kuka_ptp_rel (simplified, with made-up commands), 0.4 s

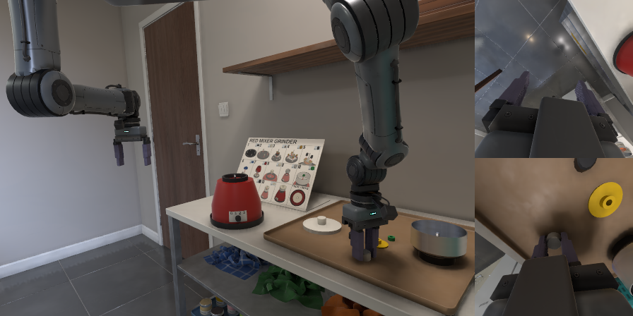R joints -36 18 16 77 -31 -40 -2, 98 -444 24, 0 0 -100, 35 -94 0, 29. L joints -8 3 -7 104 16 -96 -17, 381 234 231, 0 0 -100, -15 -99 0, 94. Torso joints 753. Base. Camera -559 -178 365, 99 5 -14, 5 -100 -5

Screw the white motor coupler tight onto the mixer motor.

R: PTP_REL {A1 -2.01, A2 6.61, A3 -8.46, A4 12.65, A5 -4.57, A6 -5.54, A7 -8.24}
R: GRIP(24.1)
L: PTP_REL {A1 0.06, A2 0.01, A3 0.02, A4 -0.01, A5 -0.01, A6 -0.02, A7 -0.01}
